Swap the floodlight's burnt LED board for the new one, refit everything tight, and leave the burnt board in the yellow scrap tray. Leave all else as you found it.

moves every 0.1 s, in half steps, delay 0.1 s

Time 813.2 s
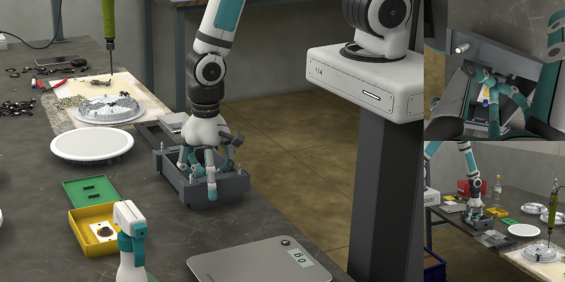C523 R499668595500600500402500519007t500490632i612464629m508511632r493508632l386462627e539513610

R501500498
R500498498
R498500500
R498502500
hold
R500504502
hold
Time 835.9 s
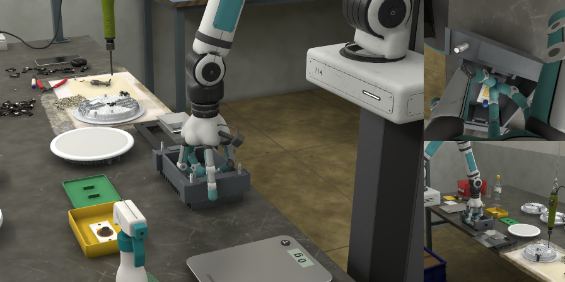C523 R499668595500600500402500518007t500489632i612464629m508510632r493508632l386462627e539513610

hold
R500504502
R498504500
R497500503
R497500505
R495500505
R497498505
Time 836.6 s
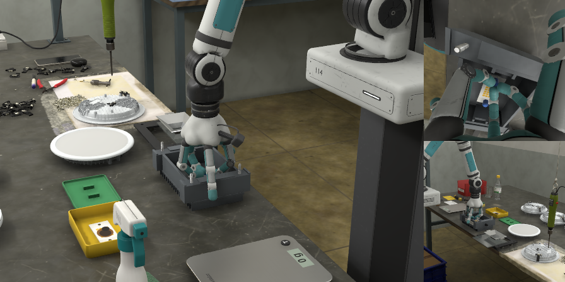C523 R499668595500600500402500518007t500489632i612464629m508510632r493508632l386462627e539513610

R500498502
R500500502
R500502502
R500504502
hold
R501504504
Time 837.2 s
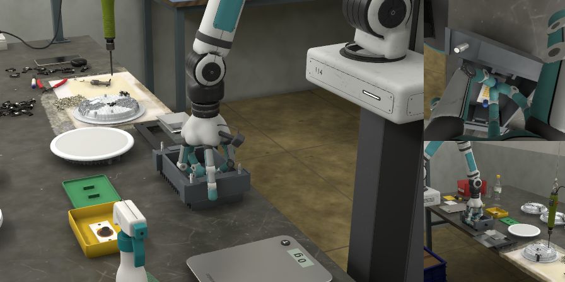C523 R499668595500600500402500519007t500489632i612464629m508510632r493508632l386462627e539513610

R501502506
R502500508
hold
R505498505
hold
R505502503
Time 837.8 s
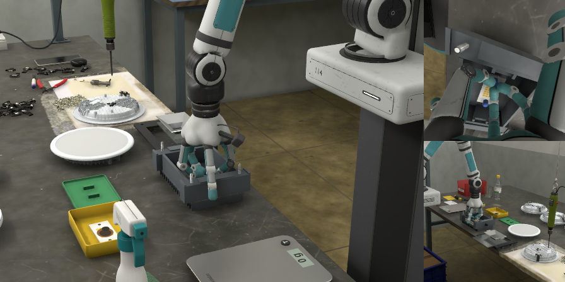C523 R499668595500600500402500518007t500489632i612464629m508510632r493508632l386462627e539513610

R503504503
R503506503
hold
R505504503
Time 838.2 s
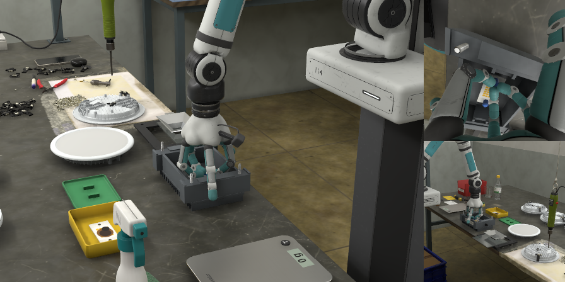C523 R499668595500600500402500519007t500489632i612464629m508510632r493508632l386462627e539513610

R509502502
R509502504
R509500502
R508500500
